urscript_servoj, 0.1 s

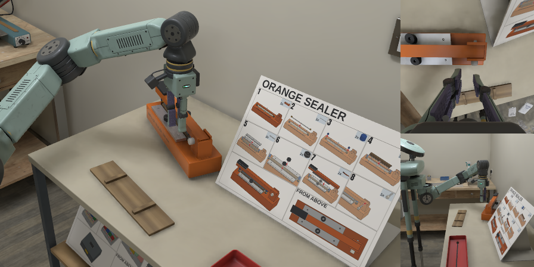R joints -21 112 69 86 68 110 130, 674 -222 990, 0 -1 -100, -39 -92 1, 25. Torso joints 530. Base. Camera -86 -970 1630, 63 56 -53, 68 -73 3
servoj([-0.3673, 1.9554, 1.2079, 1.4986, 1.1866, 1.9273, 2.2633])
rq_move(202)
set_torso([0.530])
set_base([0.000, 0.000, 0.0000])

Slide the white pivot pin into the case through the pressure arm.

servoj([-0.4086, 1.9950, 1.1427, 1.5371, 1.1191, 1.9751, 2.2296])
rq_move(117)
set_base([0.000, 0.000, 0.0001])
